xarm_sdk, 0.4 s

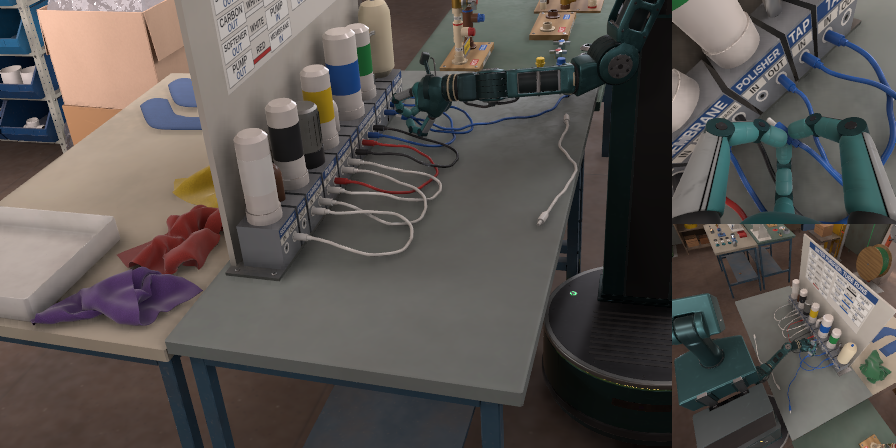R 176 -564 51, -33 -69 -65, -31 73 -61, 7, tips 0 -6 128, 12 7 136, -13 7 136. Base. Camera 1940 -53 850, -80 -33 -50, -31 94 -12
arm.set_servo_cartesian([175.6, -564.0, 51.1, -136.5, -27.0, 179.6])
arm.set_gripper_position(39)
arm.move_thumb(0.0, -5.8, 128.5)
arm.move_index(12.4, 7.2, 136.2)
arm.move_middle(-12.9, 7.5, 136.2)
base.move(0.0, 0.0, 0.0)

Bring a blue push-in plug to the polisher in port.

arm.set_servo_cartesian([169.5, -591.5, 36.6, -137.5, -28.5, 179.1])
arm.set_gripper_position(0)
arm.move_thumb(0.0, -2.8, 129.5)
arm.move_index(-3.8, -2.5, 123.7)
arm.move_middle(3.5, -2.0, 123.6)
base.move(-0.1, 0.0, 0.0)
